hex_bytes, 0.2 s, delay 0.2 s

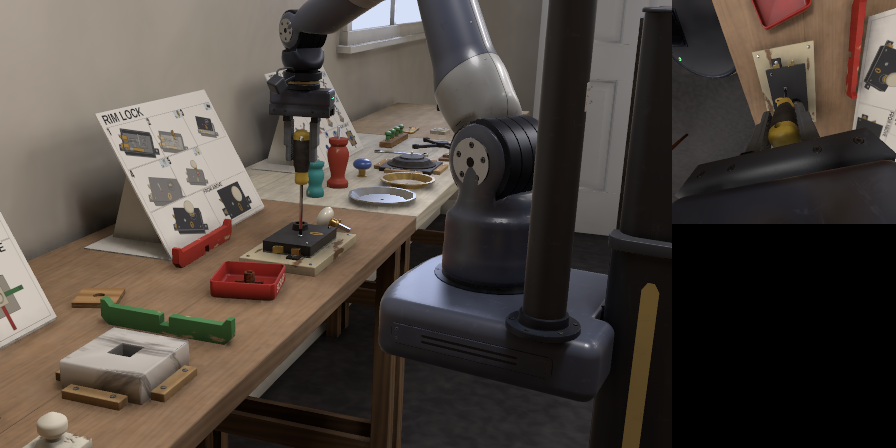R -57 305 1543, 0 100 1, -98 -1 22, 33. Base. Camera 1266, 1 27 96, 100 -2 0

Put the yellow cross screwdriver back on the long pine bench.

71D7B575769893B97CFFF800800800
